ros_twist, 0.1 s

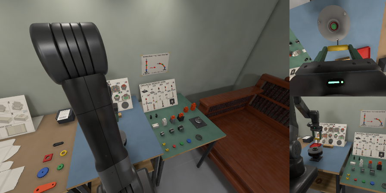R 438 10 208, 0 0 -100, 17 99 0, 71. Base. Camera -86 -29 740, 77 -27 -58, -33 -94 0

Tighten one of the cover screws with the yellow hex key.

twist: {linear: {x: 0.003, y: 0.002, z: 0.002}, angular: {x: 0.01, y: 0.00, z: 2.06}}
gripper: {position: 0.061}
cmd_vel: {linear: {x: 0.000, y: 0.000}, angular: {z: 0.00}}
